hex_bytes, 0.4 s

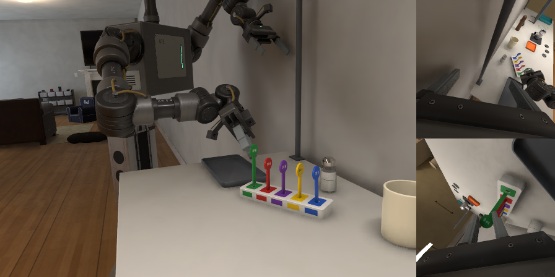R 88 199 735, 19 50 -84, 47 71 53, 29. L 229 -45 1103, 42 65 -63, -82 -2 -57, 110. Camera 315, -1 22 98, 100 5 0

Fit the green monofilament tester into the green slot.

81181C805800800800CB1800800800800800800000
